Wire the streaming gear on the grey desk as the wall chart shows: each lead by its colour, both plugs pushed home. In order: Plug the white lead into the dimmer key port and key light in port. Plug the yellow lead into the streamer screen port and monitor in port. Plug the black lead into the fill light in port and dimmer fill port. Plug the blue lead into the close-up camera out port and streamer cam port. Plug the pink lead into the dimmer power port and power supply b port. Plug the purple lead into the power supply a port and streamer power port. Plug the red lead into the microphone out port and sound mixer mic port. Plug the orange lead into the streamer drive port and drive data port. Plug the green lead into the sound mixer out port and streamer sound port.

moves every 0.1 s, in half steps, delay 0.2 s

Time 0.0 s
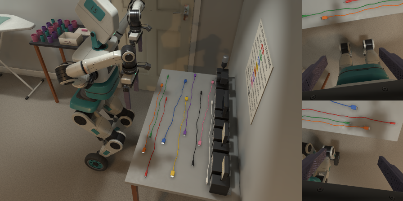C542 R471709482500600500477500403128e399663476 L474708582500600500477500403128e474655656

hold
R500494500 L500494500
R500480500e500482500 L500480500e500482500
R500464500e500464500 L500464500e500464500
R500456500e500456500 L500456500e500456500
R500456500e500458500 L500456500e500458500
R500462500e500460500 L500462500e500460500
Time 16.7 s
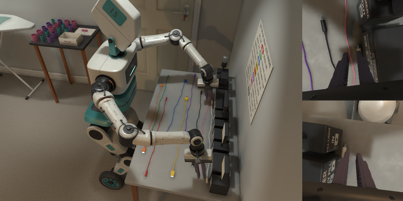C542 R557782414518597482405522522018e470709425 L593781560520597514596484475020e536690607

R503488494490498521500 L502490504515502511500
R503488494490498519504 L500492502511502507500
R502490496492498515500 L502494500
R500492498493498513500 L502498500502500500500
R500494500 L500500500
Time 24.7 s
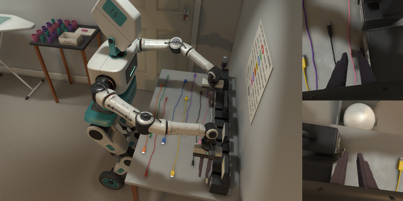C542 R558778412495596472403502523021e487707438 L594778561508596527597498477024e536695594

R508506503510500481500 L505506494483502486500
R508504503510498481497 L504506496483502486496
R510504503510498479500 L505508494483502486500
R510510501508498481500 L507512495485502489500
R512524499505498488500 L511524495491502493500
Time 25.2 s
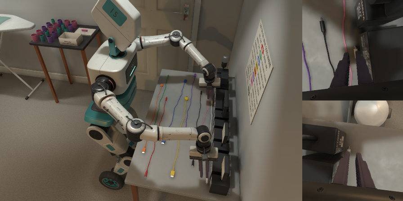C542 R560779413513597479404517523015e477708429 L595779560521597512596482478016e536690608

R516536498503498494500 L514536497496502496500
R512538499 L510538497
R504528498 L504528498498500500500
R500518500
L500508502
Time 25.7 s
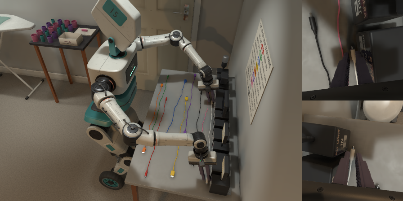C542 R563785413523596484406526522015e473712427 L597786559527596504594474478015e536693611

R492500503e491492493 L488504503
R482500504 L475502506
R478500504 L475486508504500502500
R480498504 L485470507506498505503
R484482502500500504500 L496468504509498509500
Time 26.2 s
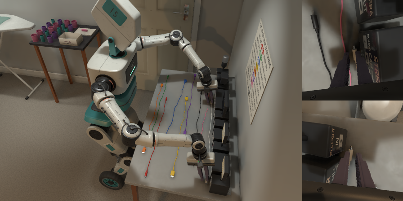C542 R561787413523596483406526522015e471711426 L595787559528596503594474478016e536693613

R488466501497502506503 L500478504515498513504
R494470499495502512500 L502486504517498516500
R498482496494502518504 L500488502517498516506
R502488496492502519500 L502488502517498514500
R502486496492502519500 L502486504517500512500
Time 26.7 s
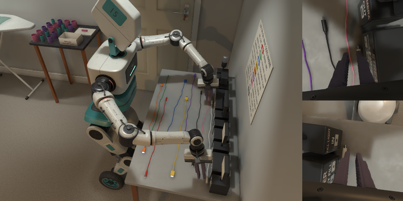C542 R557782413518597481405522523018e470709425 L593781561519597514596485477020e536691607

R500486496492502521500 L502488504515500511500
R502488496490502519504 L502490502511500509500
R502490496490500517500 L502496500506500505500
R500492496493500513500
R500494498
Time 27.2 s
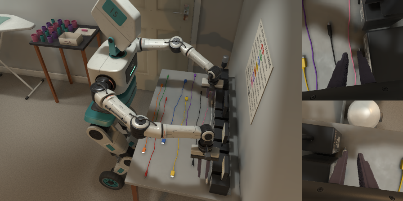C542 R558779412500597474403506523023e483706435 L594777561507596527597500477022e536695593

R500498500500500502500
hold
hold
R504502500503500494497 L502502500494500495500
R506504501505500486500 L502504498489500491497
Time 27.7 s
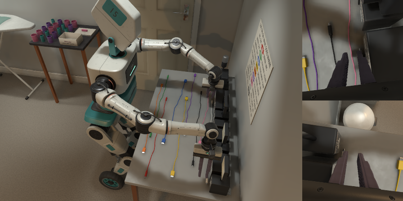C542 R558777412493596472403500523023e488706440 L594777561507596528597500477022e535696592

R506504503508500481500 L502504496485500487500
R506504503508498481500 L505504494483500486500
R506504503508498481497 L505504494483502486500
R508504505510498481495 L505506494485502487497
R510506503510498481500 L505508494485502487500
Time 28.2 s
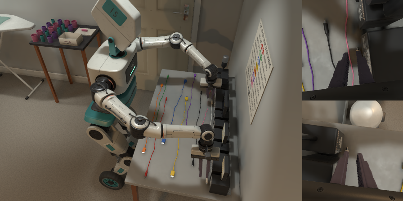C542 R559778412505597476403511523020e481706432 L594778561515597518597489477019e536692603

R512512501508498481500 L507512495485502489500
R514526499505498486500 L510524497489502493500e498502520
R514536497 L514536497494502495500
R510536499 L510536497
R502528498 L502528498
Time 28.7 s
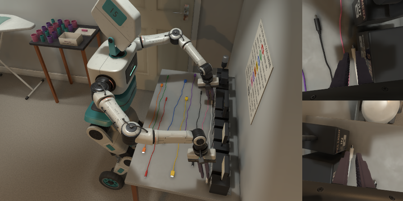C542 R562781413522596483406526523015e472709426 L596782559527596505594475478016e536690612

R500514498 L500514500
R500508500
R492502503 L488504503
R482502504 L475502506
R475502506 L473486507504500504500
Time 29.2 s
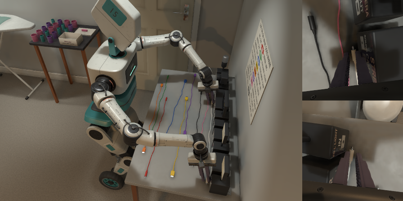C542 R563787413522596483406526522015e474712427 L597787559528596504594474478016e536693611

R479498506 L485468505505498507503
R484480502500500502500 L496468504509498509500
R488464501497500506503 L500480504515498511504
R496470498495502512500 L502486504517498514500
R500482496494502518504 L502488502517498514506
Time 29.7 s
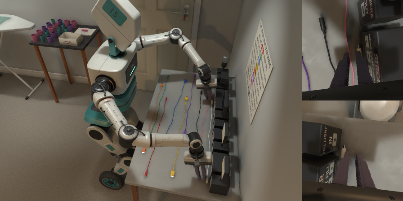C542 R558786414522596483406525522015e469711424 L593782560524597508595478478016e536690612

R502488496492502519500 L502488504517498514500
R502486496490502519500 L502486502515498513500
R500486496490502519500 L502488502513500511500
R500488496492502519504 L502492502511500509500
R502490496492502517500 L502494502508500505500
